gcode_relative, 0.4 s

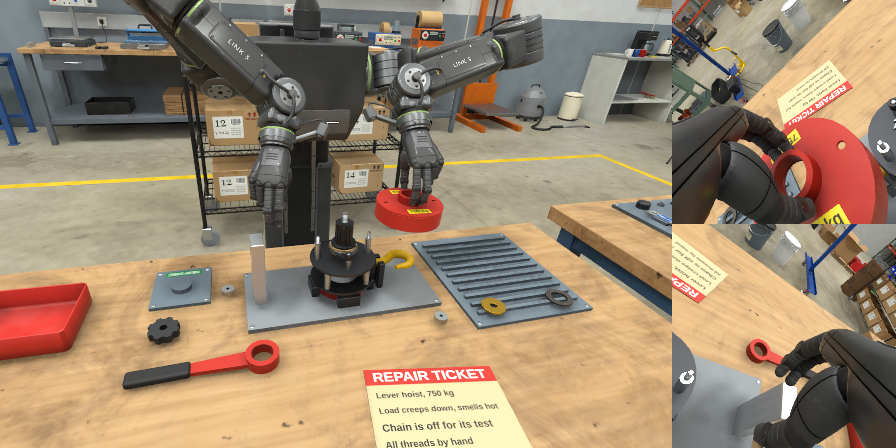R 446 -120 181, 0 0 -100, 94 -34 0, 44, tips 12 10 104, 20 67 105, 5 67 105, -8 34 56, -18 33 50. L 456 128 206, 0 0 -100, -100 0 0, 41, tips 13 -11 105, 20 -64 105, 6 -65 106, -8 -36 47, -18 -35 43. Base. Camera 1068 -187 508, -84 24 -49, 25 97 4

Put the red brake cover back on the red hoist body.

T1 G91 G1 X-7.0 Y-47.6 Z-10.7 A0.1 B0.1 C16.1 S44.4
T2 G91 G1 X2.7 Y-67.7 Z22.7 A0.0 B0.0 C0.0 S26.9
